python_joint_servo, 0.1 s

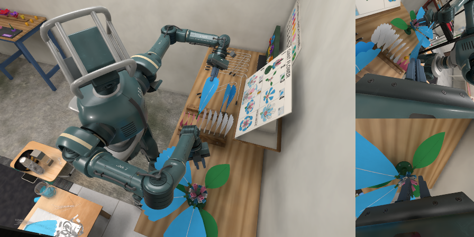R joints 99 5 -112 104 -105 80 -16, 418 2 1000, 34 -17 -92, 85 49 22, 20. L joints 87 99 -89 92 -32 93 -53, 326 419 1148, 4 -84 -54, -74 -38 55, 2. Torso joints 494. Base. Camera 492 -365 1877, -26 53 -81, 92 40 -3
right.servo_j([1.724, 0.094, -1.962, 1.818, -1.837, 1.400, -0.281])
right.gripper.move(0.020)
left.servo_j([1.524, 1.721, -1.558, 1.600, -0.565, 1.619, -0.932])
left.gripper.move(0.002)
torso.move(0.494)
base.move(0.000, 0.000, 0.000)

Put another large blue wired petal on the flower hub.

right.servo_j([1.737, 0.055, -1.900, 1.757, -1.804, 1.438, -0.127])
left.servo_j([1.496, 1.753, -1.610, 1.734, -0.451, 1.395, -0.839])
left.gripper.move(0.000)
torso.move(0.489)
